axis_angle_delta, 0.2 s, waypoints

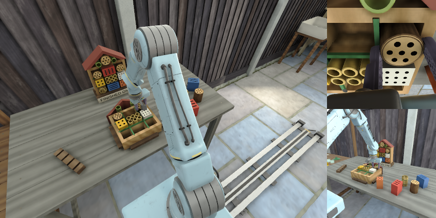R 575 -42 90, 1 1 -100, 22 -98 -1, 46. Base. Camera 8 143 716, 57 -35 -74, -53 -85 0

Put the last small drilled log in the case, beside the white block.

position: 0.0 0.0 -0.4; rotation: -0.84 -0.41 -0.36 0.1; gripper: 6.1
base: 0.0 0.0 0.0
